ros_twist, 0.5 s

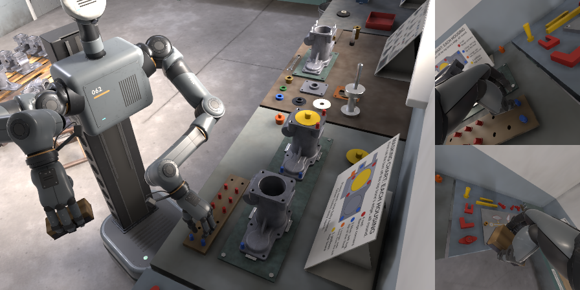R 520 -361 379, 0 -1 -100, 94 -34 0, 42, tips 16 15 124, 26 73 125, 6 73 124, -15 73 121. L 595 -79 86, 11 -6 -99, -94 -32 -9, 20, tips 16 -29 123, 25 -66 124, 6 -65 124, -13 -40 67. Base. Camera 1148 -450 1040, -56 48 -67, 70 71 -7

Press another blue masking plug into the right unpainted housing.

right_twist: {linear: {x: 0.000, y: 0.000, z: 0.000}, angular: {x: 0.00, y: 0.00, z: 0.00}}
right_gripper: {position: 0.027}
right_thumb: {thumb_x: 0.000, thumb_y: 0.000, thumb_z: 0.000}
right_index: {index_x: 0.000, index_y: 0.000, index_z: 0.000}
right_middle: {middle_x: 0.000, middle_y: 0.000, middle_z: 0.000}
right_ring: {ring_x: 0.000, ring_y: 0.000, ring_z: 0.000}
left_twist: {linear: {x: 0.003, y: -0.008, z: -0.030}, angular: {x: -0.01, y: 0.00, z: 0.00}}
left_gripper: {position: 0.020}
left_thumb: {thumb_x: 0.000, thumb_y: 0.000, thumb_z: 0.000}
left_index: {index_x: 0.000, index_y: 0.000, index_z: 0.000}
left_middle: {middle_x: 0.000, middle_y: 0.000, middle_z: 0.000}
left_ring: {ring_x: 0.000, ring_y: 0.000, ring_z: 0.000}
cmd_vel: {linear: {x: 0.000, y: 0.000}, angular: {z: 0.000}}
